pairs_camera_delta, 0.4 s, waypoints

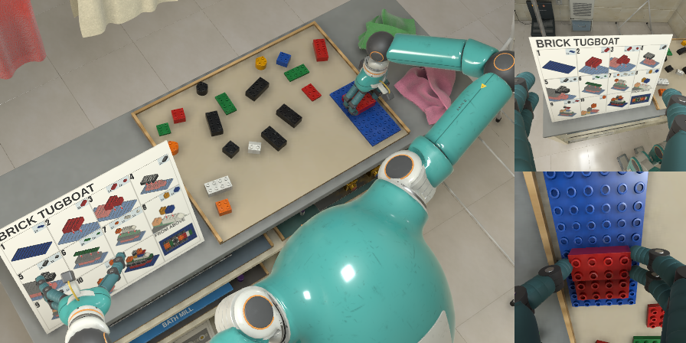R 283 -185 2035, -5 48 87, -83 46 -30, 57, tips 0 -37 145, 12 37 146, -12 37 146. L -322 186 1412, -25 -41 88, 94 -33 11, 126, tips 0 75 145, 12 -74 147, -12 -74 147. Base. Camera 1720, 5 -48 -87

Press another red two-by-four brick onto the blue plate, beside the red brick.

R: position x=-1 y=+3 z=+7 rotation rx=+0.1 ry=-0.4 rz=+0.3 grip=-15 thumb thumb_x=+0 thumb_y=+31 thumb_z=-9 index index_x=+0 index_y=-24 index_z=-5 middle middle_x=+0 middle_y=-25 middle_z=-5 | L: position x=+0 y=+0 z=+0 | base forward=+0 left=+0 turn_left=+0.0
